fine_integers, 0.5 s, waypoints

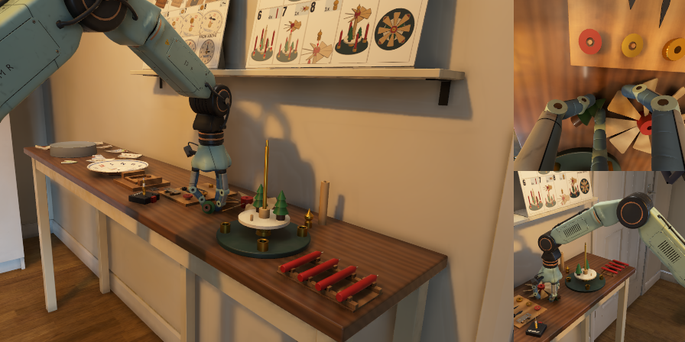R 556 115 18, 6 3 -100, 87 -48 3, 36, tips 0 -16 147, 39 23 147, -14 10 149. Base. Camera -22 -582 305, 71 67 -22, 69 -72 4
55586,11473,1843,27037,15943,1035,3605,0,-1553,14697,3915,2254,14675,-1446,962,14942,0,0,0

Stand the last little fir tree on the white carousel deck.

55584,11480,2524,27038,15943,1034,2070,0,-1008,14485,3834,2243,14600,-1046,362,14842,-7,5,0
